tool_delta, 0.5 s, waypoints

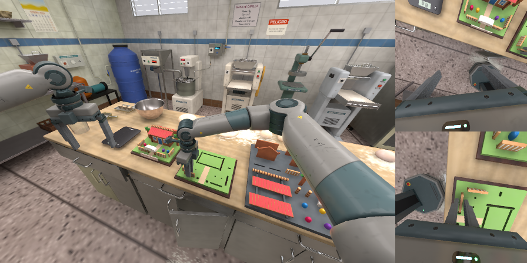R -40 549 421, 0 100 0, 38 0 93, 17. L -408 345 396, 0 100 0, 100 0 9, 128. Base. Camera 597, 0 58 82, 100 0 0

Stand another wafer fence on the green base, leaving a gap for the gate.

R469513430500500500500 L500500500500500500500 B500500500
